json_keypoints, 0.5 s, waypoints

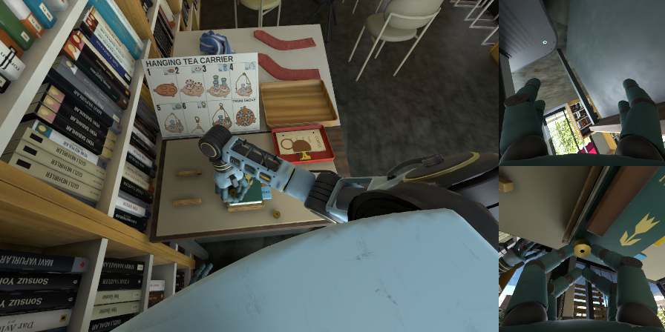R 364 -110 879, -34 -3 -94, 10 -99 0, 19, tips 19 -17 131, 19 19 131, -19 6 127, -19 -6 127. L 184 86 649, 24 -71 -66, 88 -12 46, 112, tips 19 66 131, 19 -66 131, -19 -66 131, -19 66 131. Base. Head -27 60. Camera 112 -30 1530, 44 -23 -87, -46 -89 0
{"right": {"points": [404.8, -106.3, 992.0, 362.4, -90.6, 879.1, 366.4, -129.8, 879.1], "thumb": [18.5, -16.9, 130.6], "index": [18.6, 18.6, 131.1], "middle": [-18.6, 6.1, 126.7], "ring": [-18.6, -6.0, 126.6]}, "left": {"points": [154.6, 171.4, 728.4, 242.0, 78.2, 679.3, 125.8, 94.0, 619.2], "thumb": [18.6, 66.1, 131.0], "index": [18.6, -66.1, 131.0], "middle": [-18.6, -66.2, 131.0], "ring": [-18.6, 66.1, 131.0]}, "base": [0.0, 0.0, 0.000], "head": [-0.475, 1.051]}

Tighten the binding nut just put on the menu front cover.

{"right": {"points": [404.1, -114.9, 991.6, 367.3, -93.4, 878.8, 361.6, -117.3, 878.8], "thumb": [18.6, -3.9, 125.7], "index": [18.6, -1.0, 123.1], "middle": [-18.6, -0.4, 123.6], "ring": [-18.6, 0.5, 123.5]}, "left": {"points": [154.4, 171.6, 728.3, 241.8, 78.3, 679.4, 125.8, 94.1, 619.1]}, "head": [-0.474, 1.049]}
